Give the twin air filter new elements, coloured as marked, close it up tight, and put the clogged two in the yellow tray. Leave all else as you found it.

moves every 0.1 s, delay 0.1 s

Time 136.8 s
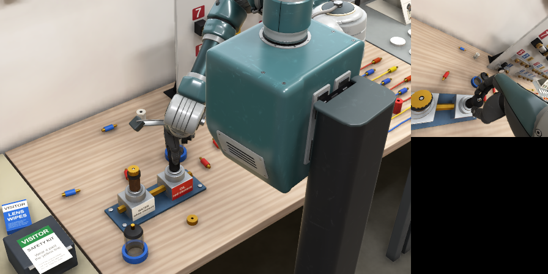C539 R476749544500600500484500599024t515526624i524566625m506565625r490540559l479540553e517654574

R501494498
R502487497r499501499l500501499
R504477491
R508473481500501500500t501509498
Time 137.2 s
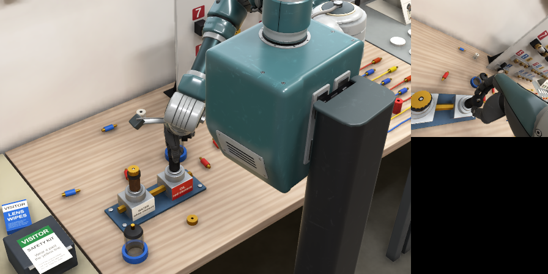C539 R476747544500600500484500599024t515526624i524566625m506565625r490541557l479540552e517652575

R515486463500502500500t500506498m500495498r500501499l500501499
R519505452500503500500t500508498
R519523451500504500500t500510497r500501499
R516532459500504500500t500508498i499496499m500498499
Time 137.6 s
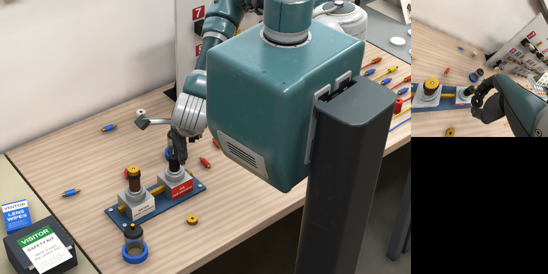C539 R482742532500600500487500599025t515525624i524565625m506565625r490542556l478541551e512655572

R512535470500503500500r500501500
R509534480500502500500
R505530488500502500500
R502525493
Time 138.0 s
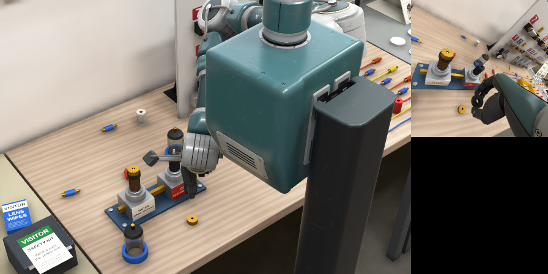C539 R486754519500600500491500600025t515525624i524565625m506565625r490543556l478542551e507671563

R500517497
R500510499
R500505499
hold
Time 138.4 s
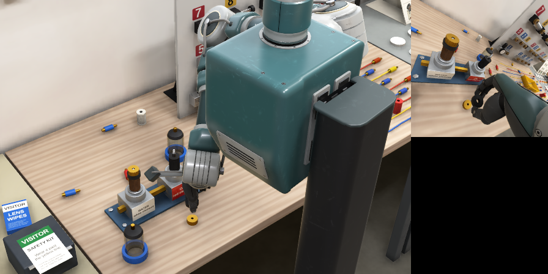C539 R487763518500600500492500600025t515525624i524565625m506565625r490543556l478542551e506676560

hold
Rt502507499l500500501
hold
hold
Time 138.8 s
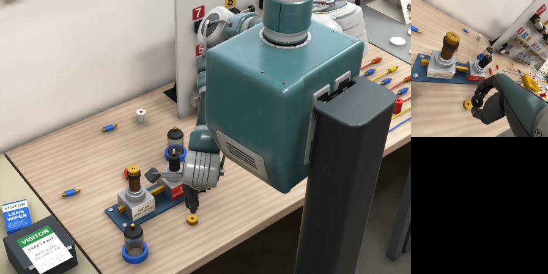C539 R487764517500600500492500600025t515525624i524565625m506565625r490543556l478542551e506676560

R500506499
R500513499
R500519499e507514496
R500520499e512519496
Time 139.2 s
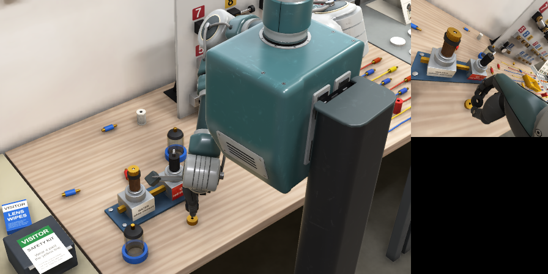C539 R487767518500600500492500600025t516525624i524565625m506565625r490543556l478542551e507678559

R500519499e511516497
R500515499
R500510499
R500507498
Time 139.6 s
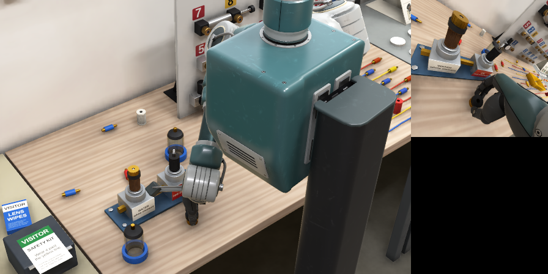C539 R487774518500600500492500600025t516525624i524565625m506565625r490543556l478542551e510684558

hold
hold
Rt500508498
hold
Rt500506499i500497500m500498500
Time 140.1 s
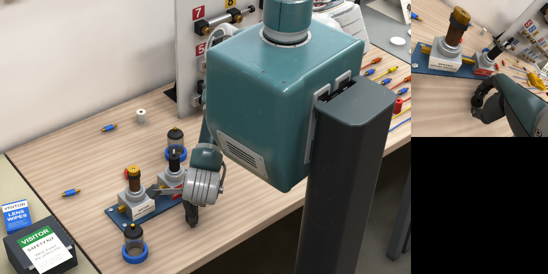C539 R487776518500600500492500600025t515525624i524566625m506565625r490543556l478542551e510685557

Rt500502500i500499500m500499500
R500499499t500499500i500501500m500501500
Rt500499500
Rt501498500i500502500m500502500
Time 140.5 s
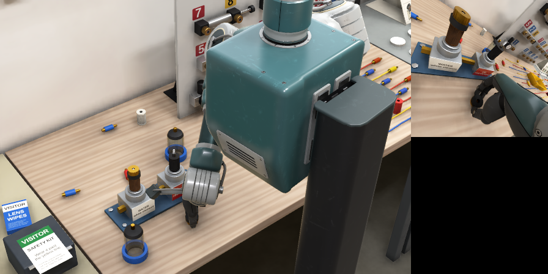C539 R487776518500600500492500600026t515524624i524566626m506566625r490543556l478542551e510685557

Rt501498500i500503500m500503500
R500499499t500494500i500507500m500507500r500499501l500499501
R500494499t500490500i500512500m500512500r500500503
R500486499t500489500i500513500m500513500r500498506l501497504
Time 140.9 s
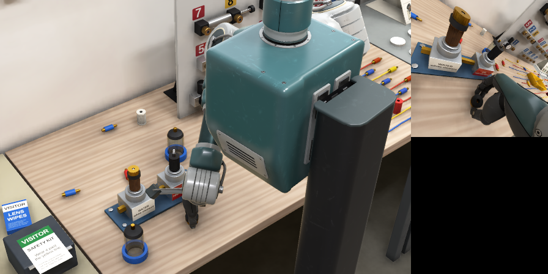C539 R487775518500600500492500600033t516522624i524570626m506569625r490543556l478541552e510685557

R500472500500498500500i500509500r500499503l501499505
R499459503500496500500t500496500r500497504
R496449509500494500500r500498504l501500503
R492444516500492500500l501499502
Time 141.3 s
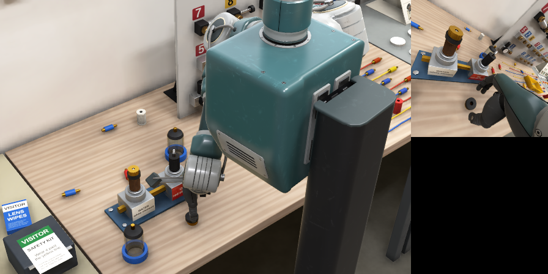C539 R487765518500600500490500599056t515511624i524582626m506582625r490541561l478540556e510678561

R489447525500490500500l500500502
R487453530500490500500r500501501l500500502
R485464534501491500500r500501501
R485475535501493499500
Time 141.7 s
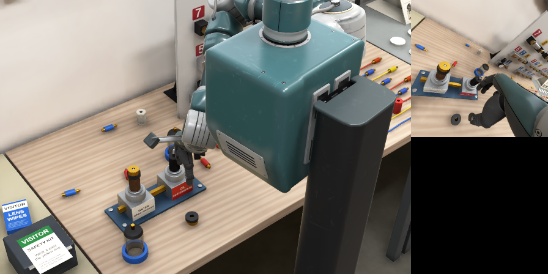C539 R483744528500600499477501597057t515511624i524582626m506582625r490539565l479539559e513658571

R486488533500494499500
R488498528500496500500
R492508518500497501500
R496514508
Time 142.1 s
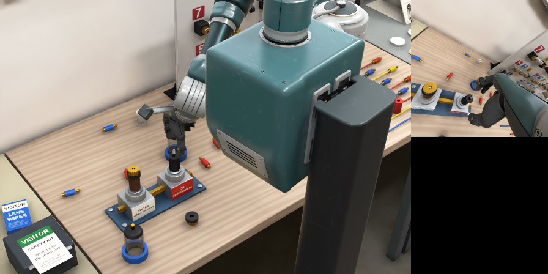C539 R477737542501600500469500595057t515511624i524582626m506582625r490540566l479539560e521646577

R498513502500499500500
R499509499
R500504498
hold
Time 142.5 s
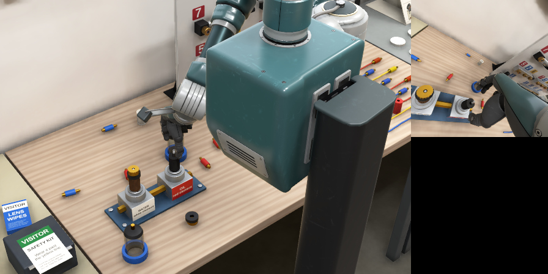C539 R476742544500600499467501594056t515511624i524582626m506582625r490540566l479539560e522648577

hold
hold
hold
R500506498t500506500i500495500m500495500
R500512498501500500500t500512500i500489500m500489500
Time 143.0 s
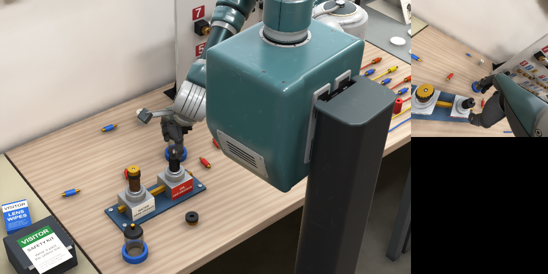C539 R476743544500600500467501594056t515511624i524582626m506582625r490540566l479539560e522648577

R500519498t500512500i500488500m500488500
R500521498t500511500i500487500m500488500
R500518499t500510500i500488500m500488500
R500511499t500510500i500494500m500495500
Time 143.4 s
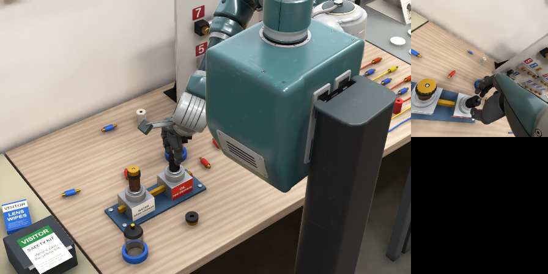C539 R476750544500600500467500594029t515524624i524568626m506568625r490540566l479539560e520653576

R500505499t500503500m500495500
Rt500502499i499496499m500499499
Rt501509497i499492498m500495498r500500498l500500498
Rt502517495i498489497m500492497r500500497l501500497
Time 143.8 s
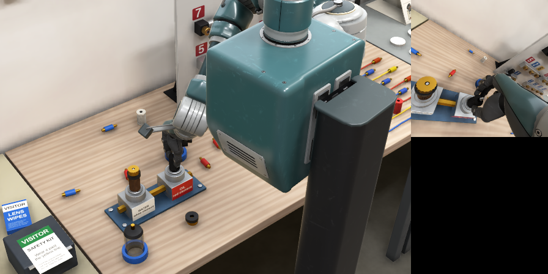C539 R476752544500600500467500594021t515528624i524564626m506563625r490540566l479539560e520655575

Rt502519494i498489497m500492497
Rt502519494i498489496m500492497r500500497l501501497
Rt502519494r500500497
Rl500500498
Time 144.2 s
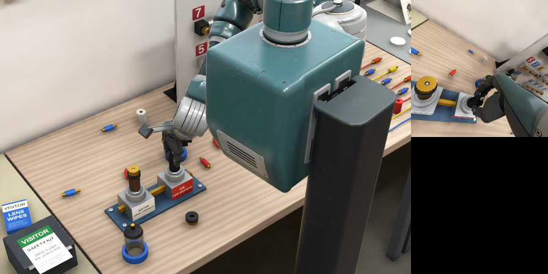C539 R476752544500600500467500594018t515529624i524563625m506562624r490540562l479540556e520655575

Rr500500497l500500498
hold
Rr500501497l500501498
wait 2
R501499498r499501499l500501498
R501497499
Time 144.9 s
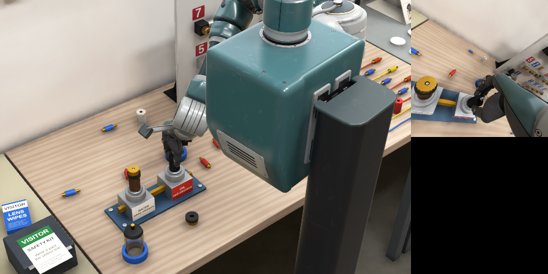C539 R476752544500600500467500594018t515529624i524563625m506562624r491541558l479541553e520655575

R501495499
R501492499t501517495i499490497m499493498r500501499
R500488498t501519494i498489497m499492497
R500482498r500501499
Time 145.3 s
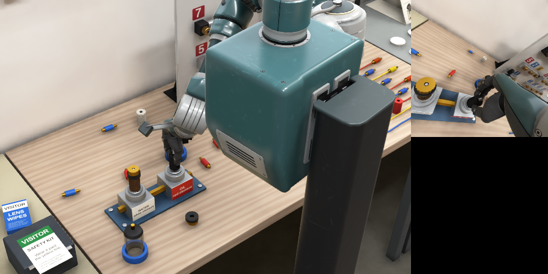C539 R476750544500600500467500594018t516529624i524563625m506562625r490542557l478541551e520654576

R500472499r500501499
R503461501500501500500i498488496
R514460509500507500500
R529466520500515500500
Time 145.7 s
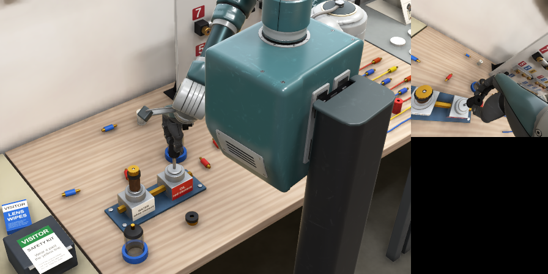C539 R477739545500600500468500595018t516529624i524563626m505562625r490543556l478542551e522647577

R542480530500523500500
R548494535500528500500
R551501537500532499500
R551502536500535499500
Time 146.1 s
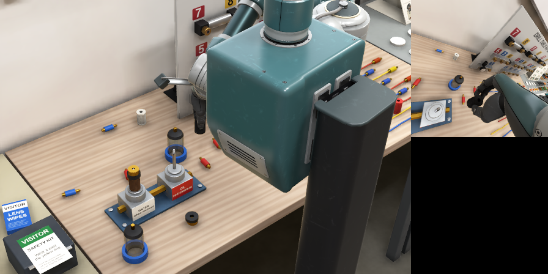C539 R494732558500600500501500600018t515529624i524563626m505562625r490543556l478542551e540641583

R551502536501537499500e558509501
R551503536501539499500e558511497
R552504537501540499500t501515495i499490497m500493497e553506494
R552504537501541500500t501512497i499491498m500495498e547501491
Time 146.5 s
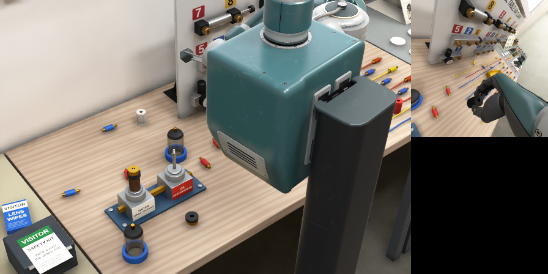C539 R516733574500600500552500585018t515529624i524563626m505562625r490543556l478542551e563644583

R551506536501542500500t501513496i499491497m500494497e542500490
R551506536500543499500t501513497m500495498
R551507537500542499500
R551508537501541499500i498492498
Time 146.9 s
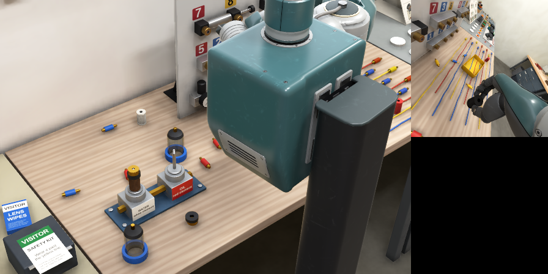C539 R537736589500600499591500541019t515528624i524562625m505562625r490543556l478542551e581644579

R551509536501540499500t502516496m500494498
R550510536500540500500t502518494i498491497m500493497
R550512536500538500500t502519494i498489496m500492497
R550513536501536499500t502518494
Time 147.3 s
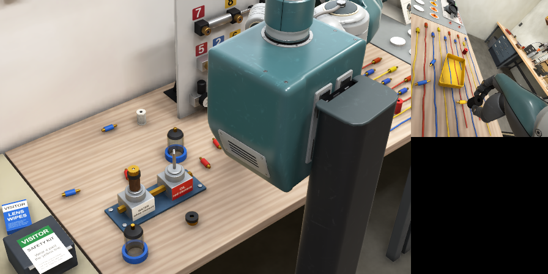C539 R558740605500600499599500484018t515529624i524563626m505562625r490543556l478542551e590646575

R546515533501531499500t502517495i498489497m500493497e493507503
R542516530501527500500e486508506
R535517525501522500500e483513506
R529518520501517499500
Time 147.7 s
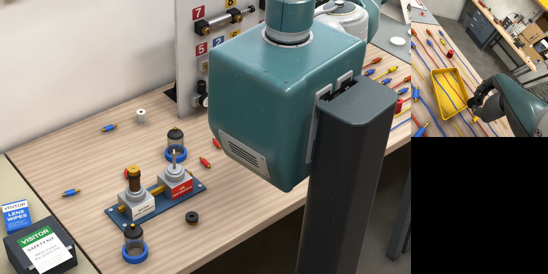C539 R575746617500600499585500448018t515529624i524563626m506562625r490543556l478542551e589648576

R519520512501512499500
R510519506501508500500
R504515501t502516495i498490496
R501509499t501510497i499492497m501496498
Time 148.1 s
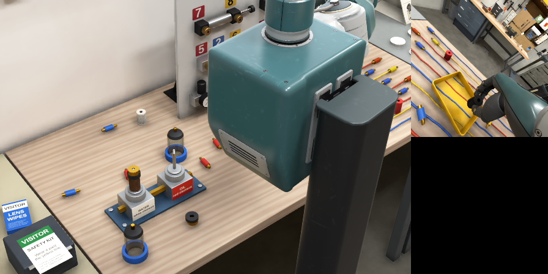C539 R583755624500600500573500431018t515529624i524563626m506562625r490543556l478542551e582655578

R500504498
Rt501512497
Rt501514497
Rt501514496
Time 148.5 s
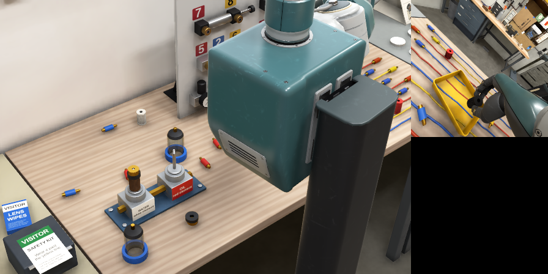C539 R583757624500600500573500432019t515528624i524562625m507562624r490543556l478542551e580658578

Rt502514496m499495499
R500498498500501500500
hold
hold
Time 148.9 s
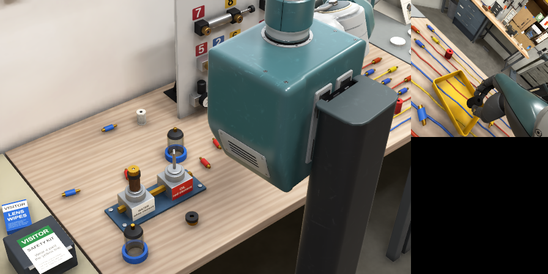C539 R583757624500600500572500431019t515529624i525563625m506562625r490543556l478542551e580658578

R500499498
hold
R500503498
R501510498
R501517498
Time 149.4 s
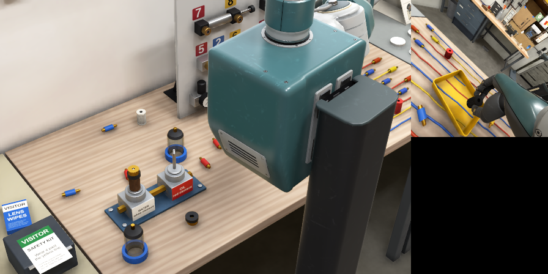C539 R584758624500600500572500431019t515529624i525563625m506562625r490543556l478542551e579658578

R500522498
R500522498
R500519498
R500514498
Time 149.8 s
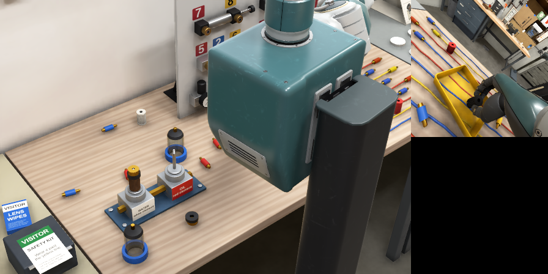C539 R584767624500600500572500431019t515529624i525563625m506562625r490543556l478542551e574666578

R500509498
R500504498
hold
Rt502515496i498491497m500494497
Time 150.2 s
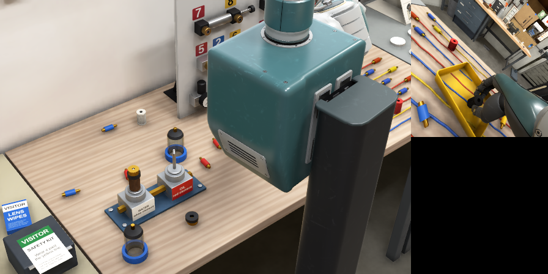C539 R584771624500600500572500431018t515528624i524562625m506562625r490543556l478542551e570671577

Rt502517495i498490497m500493497
Rt502519494i498489496m500492496
Rt501510498i499494499m500496499
R500499497t499500500i500501500m500500501
Rt500499500m500501500
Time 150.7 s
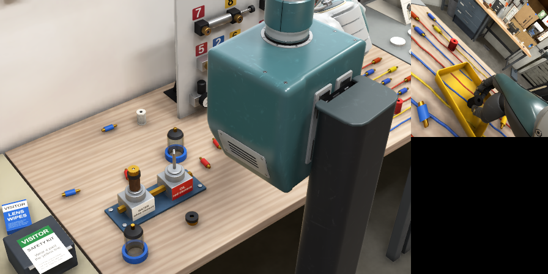C539 R584771624500600500572500431019t516528624i525563625m506561625r490543556l478542551e570671577

Rt500498500i500502500m500502500
Rt500498500i500502500m500503500
Rt500498500i500503500m500503500
R500495498t500492500i500510500m500511500r500499504l500500502
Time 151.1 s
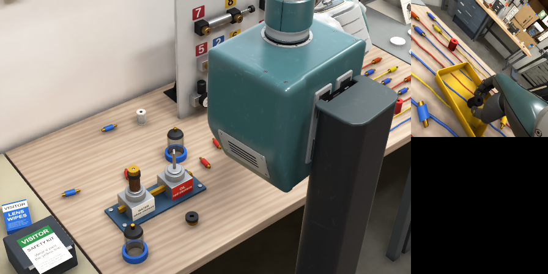C539 R584771624500600500572500431024t515526624i525565625m506564625r490543556l478542551e570671577

R500489498t500487500i500514500m500515500l500499503
R501478498500499500500t500486500i499515500m500516500r500498507l501498506
R503467497500498500500t500492500
R516463499500494500500r500500504l500500503
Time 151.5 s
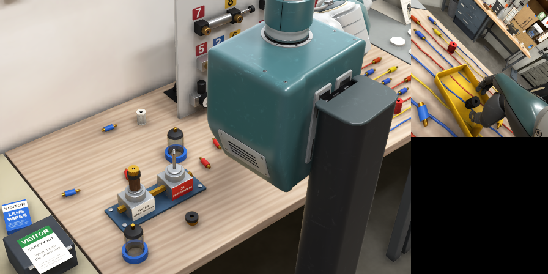C539 R584765624500600500573500432052t515513624i524580626m506580625r490541561l479540555e573667578

R537469502500487500500t500499500r500500502l500500502
R553479504500481500500r500500502l500500502
R560487506500476500500l501499502
R559493505500475500500r500500502l500500501
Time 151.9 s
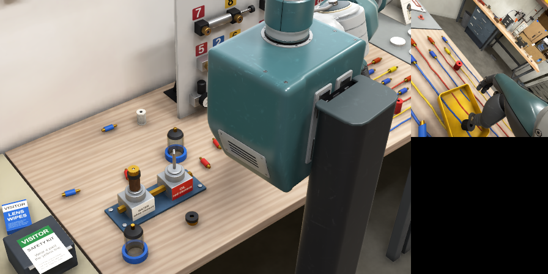C539 R597755626500600500583500444056t515511624i524582625m506583625r490541564l478540558e587655576

R557496505500475500500r500499501l500500501
R552499504500478500500
R548502504500481500500
R541505504501484500500
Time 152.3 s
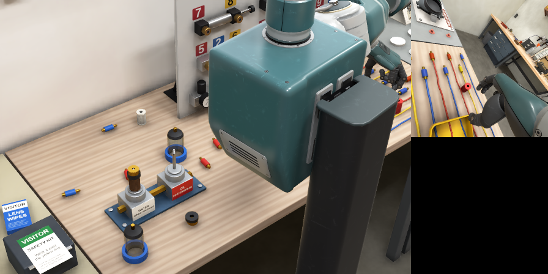C539 R623754629500600499598500479056t515511624i524582625m506583625r490540566l478539559e599651570

R533507503501488500500
R524510501501492499500
R513513499500495499500
R505513498500497500500
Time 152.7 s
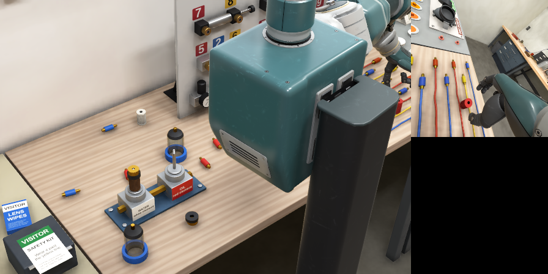C539 R636758630500600500600500494056t515511624i524582625m506583625r490540566l478539560e601653569

R501510498
R499505498
hold
hold
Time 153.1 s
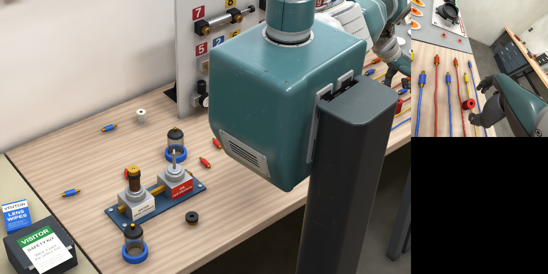C539 R636762631500600500600500496056t515511624i524582625m506583625r490540566l478539560e598657570

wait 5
R499497497
hold
hold
R499498497
hold
R499499497t500503500i500497500m500498500
R500504498t500509500i500492500m500492500
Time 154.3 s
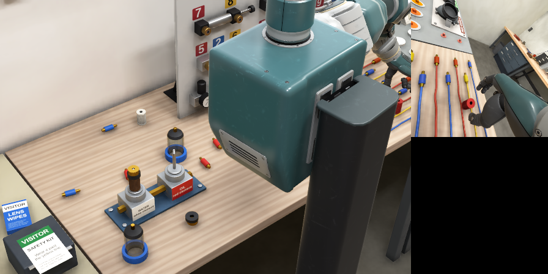C539 R636762630500600500600500496056t515511624i524582625m506583625r490540566l478539560e598657570

R499510499t500512500i500488500m500488500
R498517499t500511500i500488500m500488500
R498520499t500510500i500488500m500489500
R499516498t500509500i500494500m500490500
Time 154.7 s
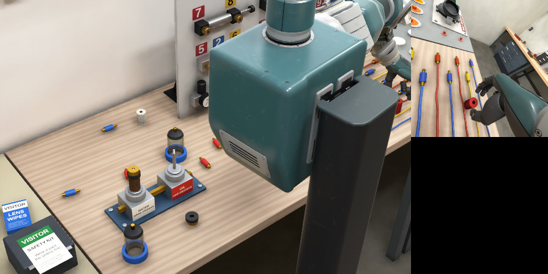C539 R636766631500600500600500496035t515521624i524571626m506572625r490540566l478539560e595662570

R499510497t500508500i500494500m500496500
Rt500503500i500496500m500496500
R499501497t500503499i500497499m500499499
Rt500510497i499494498m500495498r500501498l501500498
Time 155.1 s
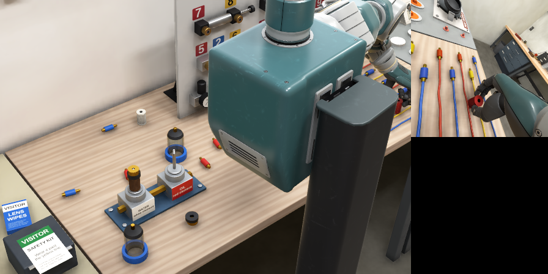C539 R636771631500600500600500496021t515528625i524564626m506564625r490540566l478539560e591668570

Rt501518494i499492497m500492497r500500497
Rt502519494i499492497l501500497
Rt502519494i499491497m500491497r500500497
Rr500500497l500500498
Rr500500497l500500498
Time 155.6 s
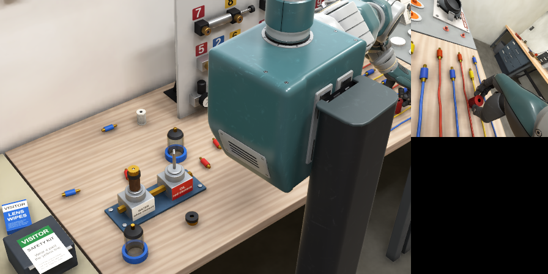C539 R636771631500600500600500496018t515530624i524562625m506564625r490540563l479539557e591669570

Rr500500497l500500498
hold
Rr500501497l500501498
hold
R499498496
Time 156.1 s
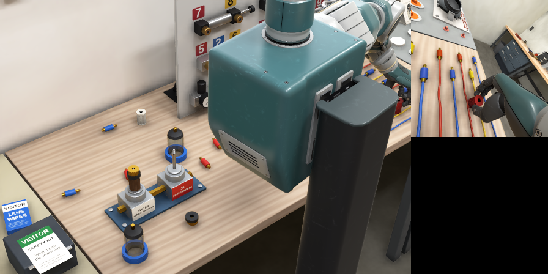C539 R636771631500600500600500496018t515530624i524562625m506563625r490540558l479540553e591669570

R499492497r499501498l500501498
R499484497
R495469494t501512497i498494499m500493498
R485459489r500502499l500501499
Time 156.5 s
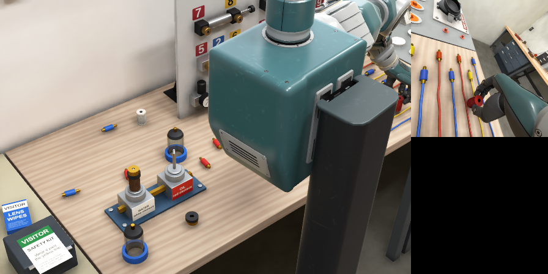C539 R636768631500600499600500496018t515530624i524562625m506564625r490541556l478541551e593665570

R471456481500501500500t501513496i498493498
R457461475t502515495i499492497m500492496
R448467471500501500500t502518495i499491497m499491497
R445472469500501500500t502519494i499491497m499491496
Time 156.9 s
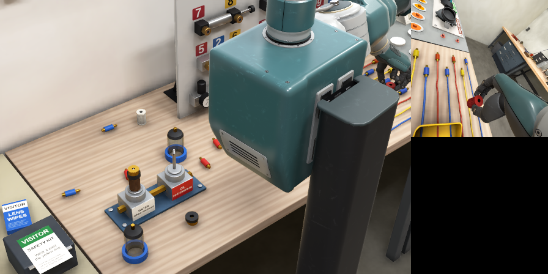C539 R623751624500600500600500495019t516529624i524562625m506563625r490543556l478542551e607647565

R444477468500502500500
R443481468t501518494
R442484468
R442485467499501500500
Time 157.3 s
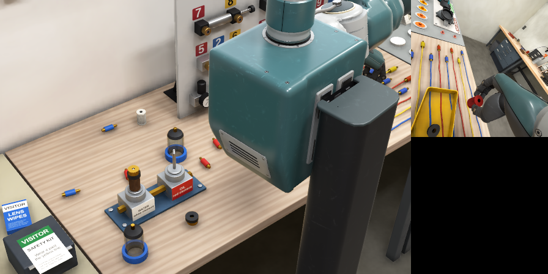C539 R601742612500600501600500494018t516529624i524562625m505563625r490543556l478542551e613644559

R441487467499502500500
R441488467
R441490467499502500500
R441491467499502501500
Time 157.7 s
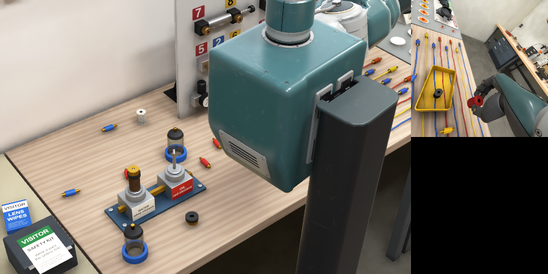C539 R577737599501600501600499492018t516530624i524562625m505563625r490543556l478542551e610645562

R441491467499502501500
R442492466499502500500e466504523
R442493467
R442493468500501500500
